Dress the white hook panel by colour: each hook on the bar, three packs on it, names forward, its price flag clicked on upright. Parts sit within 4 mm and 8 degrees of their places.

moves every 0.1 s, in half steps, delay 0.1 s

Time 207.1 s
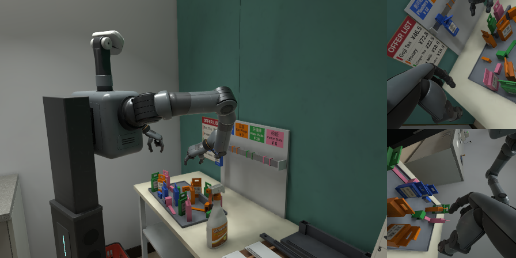C511 R491612601472579554407490466043t517506624i527586625m506544575r487540566e524520517 L435606661499598519400501493028t517484624i526424625m506456575r487460566e329557616

R472520476497424498500e468520579 Le498500499
R472520476497424498500e466530575
R471518478497424498500e462536570
R469520478497426498500e456532569
R466520479498426496500e453530565
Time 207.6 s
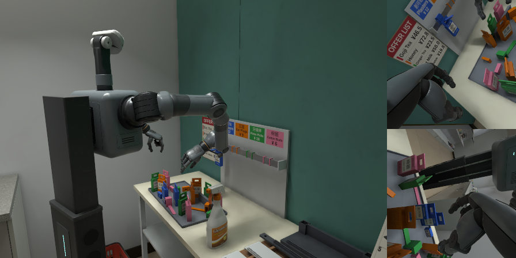C511 R483617594447580527444490418043t517506624i527586625m506544575r487540566e515528535 L435607661499598519400501493028t517484624i526424625m506456575r487460566e329556616

R466518479499426497500e452528560
R466518479499426497500
R466520479499426497500
R468524480500432496500
R478536486499454497500
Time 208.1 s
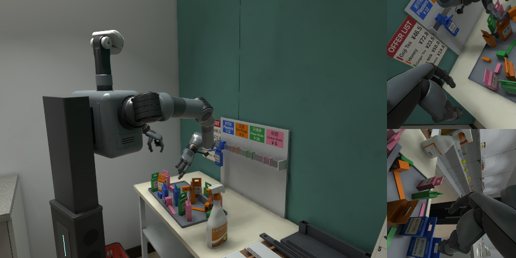C511 R474622587443581488508491401043t517506624i527586625m506544575r487540566e501532549 L435607661499598519400501493028t517484624i526424625m506456575r487460566e329556616

R488546493499476497500
R495532497
R500510500500498500500
hold
hold
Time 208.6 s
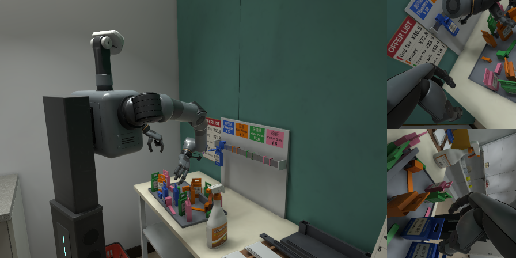C511 R473629586445582481519490402043t517506624i527586625m506544575r487540566e496537552 L435607661499598519400501493028t517484624i526424625m506456575r487460566e329556616

R500506500
R500514500
R500528500
R502538501e487540494
R499544502e484554492
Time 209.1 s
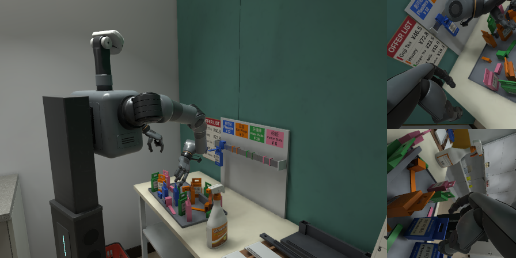C511 R473634586445582481518490402043t517506624i527586625m506544575r487540566e494543552 L435607661499598519400501493028t517484624i526424625m506456575r487460566e329556616

R499542502t500501500i500497500e481552493
R498532499t500507500i499492500e484536495
R500518500t500511500i499488500e489520498
R500508500t500510500i499488500
Rt500509500i500499500
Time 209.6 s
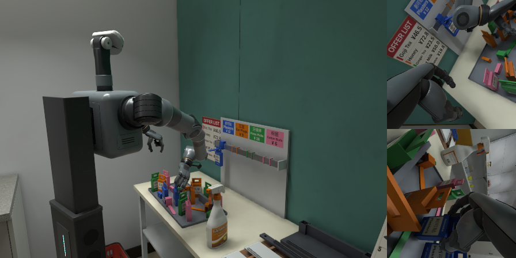C511 R473641586445582481518490402031t517513624i526577625m506544575r487540566e491552551 L435607661499598519400501493028t517484624i526424625m506456575r487460566e329557616

Rt501499500i500497499
Rt501503500i499492499m500500498r500500498
Rt501506499i499488498m500500497r500500497
Rt501508499m500500497r500500497
Rt501512499i499489498m500500497r500500497
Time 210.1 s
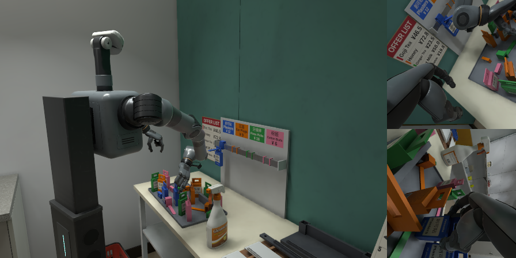C511 R473641586446582481518490402031t516512624i526575625m506544572r487540564e491552551 L435607661499598519400501493028t517484624i526424625m506456575r487460566e329557616

R500488500m500500497r500500497
R500472500t502512499m500500497r500500497
R502446501m500500497r500500497
R500424500500502500500
R503418502500508500500t502511499m500500497r500501498
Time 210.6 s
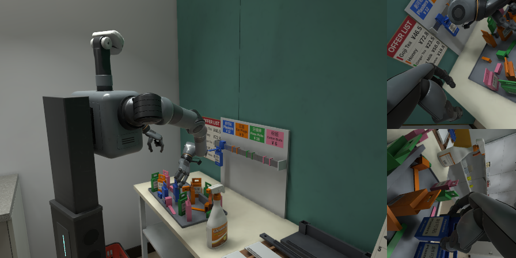C511 R473631586446582482518490402031t516513624i526575625m506544567r487540559e497542550 L435607661499598519400501493028t517484624i526424625m506456575r487460566e329557616

R507422504499516502500
R510434506499528502500m500500497r500501498
R516448508500538500500
R522464511499548502500
R522476514501558503500m500501499r500502499e543484453
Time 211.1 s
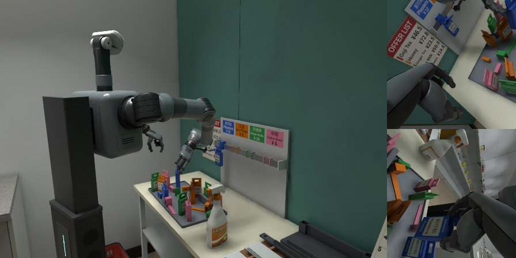C511 R476615589443582498489490401031t516513624i526575625m506544564r487541557e509532542 L435607661499598519400501493028t517484624i526424625m506456575r487460566e329557616

R524484515499566502500
R526486518500568500500
R526488518502570501500
R525488517502572501500
R525488517502572501500
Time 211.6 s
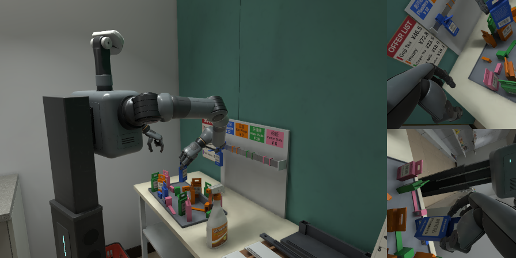C511 R483611595453582533432491427031t516513624i526575625m506545563r486543556e520529526 L435607661499598519400501493028t517484624i526424625m506456575r487460566e329557616

R522490518502570501500
R521488520502570501500e525486436
R521490520500570500500
R521488522500570500500
R520490521502570501500
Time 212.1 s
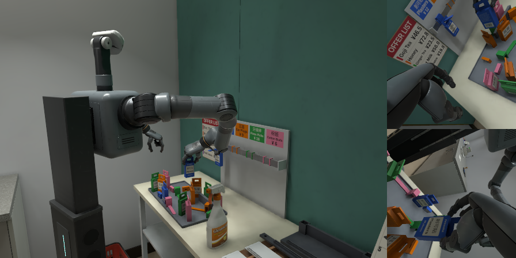C511 R490608601483582554402490484031t516513624i526575625m506545563r486543556e526526508 L435607661499598519400501493028t517484624i526424625m506456575r487460566e329557616

R520490521502570501500
R520490521503572499500
R519488526501572498500
R519488526501570498500
R518488528503570499500
